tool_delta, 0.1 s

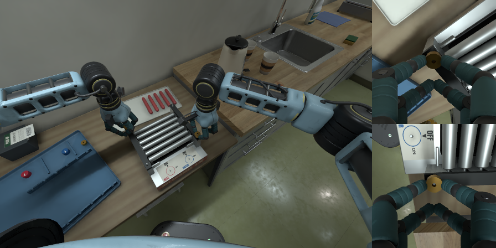R 58 483 319, 1 100 0, -53 0 85, 15, tips 18 -15 130, 19 16 130, -19 6 128, -19 -6 128. L -219 483 325, 0 100 -1, 100 0 -5, 15, tips 19 15 130, 19 -16 131, -19 -6 128, -19 6 128. Base. Camera 1345, 0 81 59, 100 0 0

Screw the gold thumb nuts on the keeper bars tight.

R503490499501500572485t500510496i500486495m500494497r500506497 L504490500500500571485t500491497i500518493m500506497r500494497 B500500500
